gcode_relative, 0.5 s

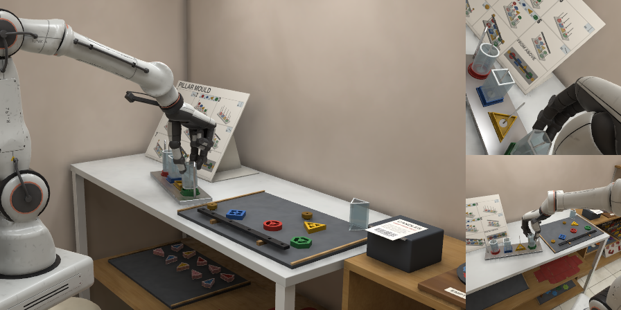R 546 -140 902, 2 -5 -100, 100 -9 3, 33, tips 22 37 177, 34 93 178, 9 90 178, -14 61 79, -31 60 72. Base. Camera -880 -1125 1350, 84 49 -24, 51 -86 0

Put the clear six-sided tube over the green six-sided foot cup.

G91 G1 X-0.8 Y0.9 Z-5.8 A-0.5 B0.2 C0.7 S18.7
